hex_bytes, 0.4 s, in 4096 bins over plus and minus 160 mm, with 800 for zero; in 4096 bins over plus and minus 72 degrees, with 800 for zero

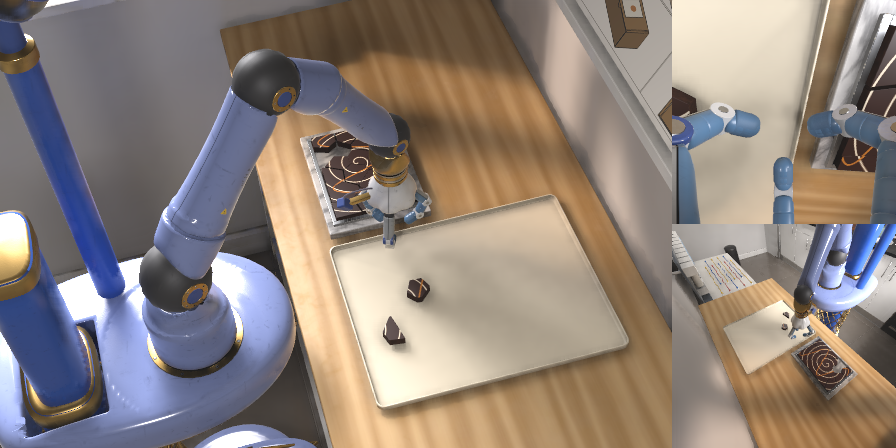R -13 1529 1252, 0 100 3, 15 -3 99, 43, tips 0 -30 132, 26 15 132, -26 14 133. Base. Camera 2428, -6 77 64, 100 8 0

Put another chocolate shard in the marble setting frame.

5963B384581C7E6B5FB23800800800800800800800800800800800800
